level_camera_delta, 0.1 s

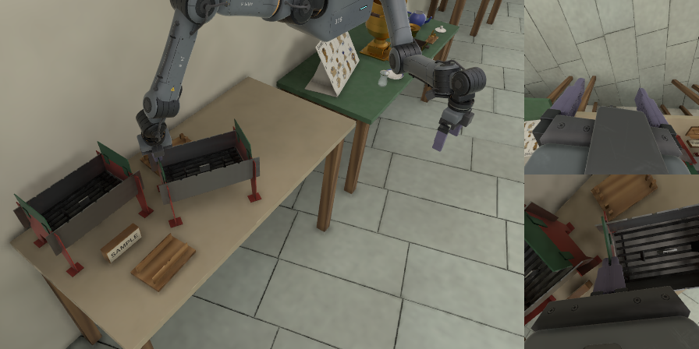R -346 934 1027, -14 93 35, 92 0 39, 3. L 573 866 1026, 0 100 0, -71 0 -70, 94. Base. Camera 1937, 0 71 71, 100 1 0

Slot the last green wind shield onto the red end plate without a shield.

R500501500500500500529 L500500500 B500500500
